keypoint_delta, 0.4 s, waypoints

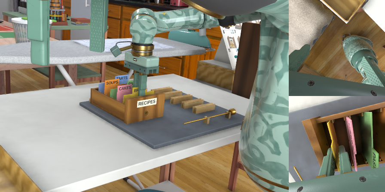R 8 322 1079, 1 100 0, -63 1 78, 11. L -88 87 474, 0 100 0, 43 0 90, 110. Base. Camera 407, 2 29 96, 100 -7 0

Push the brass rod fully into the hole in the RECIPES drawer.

R546446521520501478483501523 L500500500 B500500500
